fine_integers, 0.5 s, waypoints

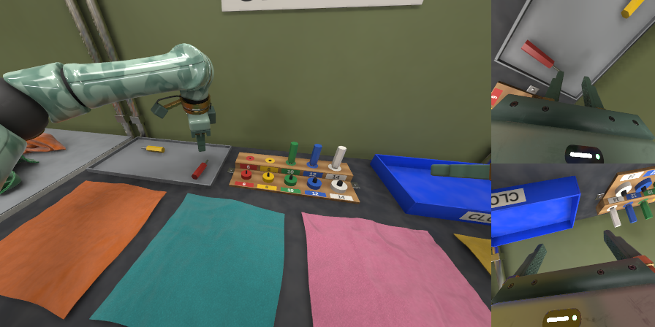R 645 -274 130, 74 34 -58, -37 93 8, 110. L 655 311 78, 22 22 -95, 74 59 31, 36. Base. Head 20 36. Camera 287 30 316, 76 28 -58, 34 -94 0
64523,-27431,13042,-3681,21717,3010,11000,65540,31088,7815,12962,27110,4468,3578,0,0,0,3507,6221

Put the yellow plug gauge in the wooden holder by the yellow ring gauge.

64515,-27424,13048,-3681,21718,3008,11000,65665,44247,7196,20201,27681,7558,3578,10,-8,0,3505,6229
